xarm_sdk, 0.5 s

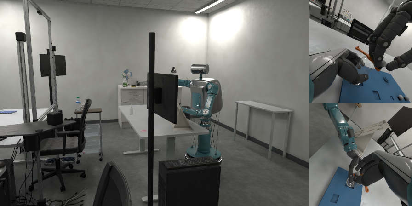R 456 -98 131, -2 -1 -100, 37 93 -2, 17, tips 15 29 124, 24 61 126, 6 62 126. L 492 -98 56, 6 -93 -35, -100 -8 4, 27, tips 15 -26 124, 24 -66 125, 6 -68 125. Base. Camera 1636 2289 626, -37 -91 -17, -93 37 1
right.set_servo_cartesian([455.8, -98.1, 131.0, -178.9, -0.7, 158.3])
right.set_gripper_position(151)
right.move_thumb(15.1, 29.3, 124.4)
right.move_index(24.0, 60.9, 125.5)
right.move_middle(5.7, 61.8, 125.5)
left.set_servo_cartesian([491.7, -98.2, 56.0, 172.8, -69.1, -78.4])
left.set_gripper_position(235)
left.move_thumb(15.4, -25.7, 124.1)
left.move_index(24.0, -66.3, 124.7)
left.move_middle(6.0, -68.4, 124.6)
base.move(0.0, 0.0, 0.0)

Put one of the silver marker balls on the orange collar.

right.set_servo_cartesian([456.0, -98.6, 141.0, -178.5, -0.7, 158.1])
right.set_gripper_position(217)
right.move_thumb(15.2, 26.9, 124.3)
right.move_index(24.0, 66.7, 125.6)
right.move_middle(6.8, 66.4, 125.6)
left.set_servo_cartesian([491.7, -98.1, 55.6, 172.9, -69.2, -78.5])
left.set_gripper_position(104)
left.move_thumb(14.3, -36.1, 121.9)
left.move_index(22.9, -61.7, 123.4)
left.move_middle(6.1, -63.0, 123.4)
base.move(-0.1, -0.2, 0.0)
